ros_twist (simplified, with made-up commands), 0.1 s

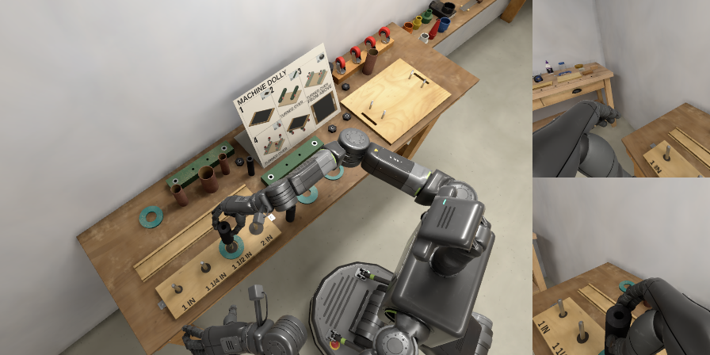R 579 163 198, 11 54 -83, 99 5 16, 32, tips 15 22 124, 24 70 125, 6 69 125, -10 42 56, -22 42 51. L 447 393 312, 54 -18 -82, -53 -83 -17, 96, tips 15 12 123, 21 -106 124, 4 -106 125, -13 -107 122, -28 -104 102. Base. Camera 270 393 1200, 26 -39 -89, -86 -51 -3

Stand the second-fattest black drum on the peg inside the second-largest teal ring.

right_twist: {linear: {x: -0.014, y: 0.003, z: -0.044}, angular: {x: 0.00, y: 0.00, z: 0.00}}
right_gripper: {position: 0.017}
right_thumb: {thumb_x: 0.000, thumb_y: 0.000, thumb_z: 0.000}
right_index: {index_x: 0.000, index_y: 0.000, index_z: 0.000}
right_middle: {middle_x: 0.000, middle_y: 0.000, middle_z: 0.000}
right_ring: {ring_x: 0.000, ring_y: 0.000, ring_z: 0.000}
right_little: {little_x: 0.000, little_y: 0.000, little_z: 0.000}
left_twist: {linear: {x: 0.000, y: 0.003, z: -0.001}, angular: {x: 0.00, y: 0.00, z: 0.00}}
left_gripper: {position: 0.096}
left_thumb: {thumb_x: 0.000, thumb_y: 0.000, thumb_z: 0.000}
left_index: {index_x: 0.000, index_y: 0.000, index_z: 0.000}
left_middle: {middle_x: 0.000, middle_y: 0.000, middle_z: 0.000}
left_ring: {ring_x: 0.000, ring_y: 0.000, ring_z: 0.000}
left_little: {little_x: 0.000, little_y: 0.000, little_z: 0.000}
cmd_vel: {linear: {x: 0.000, y: 0.000}, angular: {z: 0.00}}
